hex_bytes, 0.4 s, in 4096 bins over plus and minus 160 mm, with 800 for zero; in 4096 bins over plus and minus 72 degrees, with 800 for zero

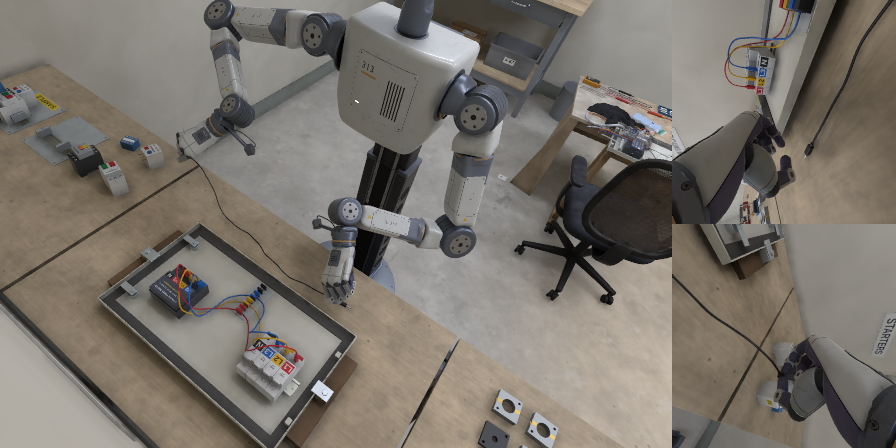R -323 822 901, -49 79 38, -61 0 -79, 0, tips 18 36 107, 19 55 109, 7 45 63, -10 42 56, -22 41 51. L 152 895 511, 50 79 -36, 58 0 81, 5, tips 17 -32 107, 18 -61 108, 6 -44 74, -10 -40 66, -21 -39 60. Base. Camera 942, 11 76 64, 99 -14 0

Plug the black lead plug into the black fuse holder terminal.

800800800800800800FFF8008008008008008008008008008008008008008008008EE82F90577E80E744F1A800800800800800800800800800800800800800800800800800800
